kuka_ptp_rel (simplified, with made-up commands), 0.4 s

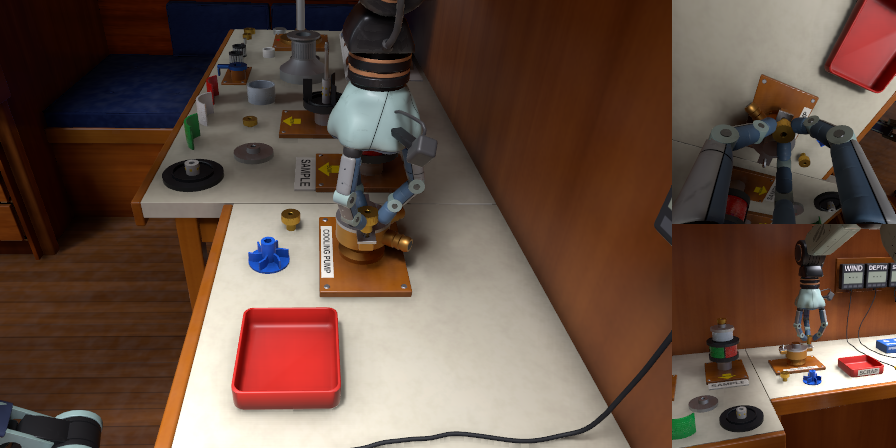R joints 7 35 68 1 67 -168, 583 -68 99, -1 0 -100, -95 32 1, 20, tips 0 -18 146, 15 9 146, -16 9 146. Torso joints 210. Camera 436 -530 410, 19 80 -56, 98 -22 2

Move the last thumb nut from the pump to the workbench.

PTP_REL {A1 0.73, A2 -4.97, A3 5.39, A4 0.15, A5 -0.42, A6 3.03}
GRIP(5.4)
